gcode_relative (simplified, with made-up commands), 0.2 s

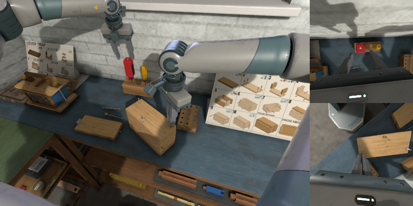R 495 -98 178, 1 0 -100, 71 70 1, 6. L 781 212 256, 24 3 -97, 10 -99 0, 66. Base. Camera 131 -166 636, 67 24 -70, 30 -95 -4

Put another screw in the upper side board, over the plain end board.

T1 G91 G1 X-1.0 Y-0.9 Z-7.7 A0.0 B0.0 C0.0 S0.2
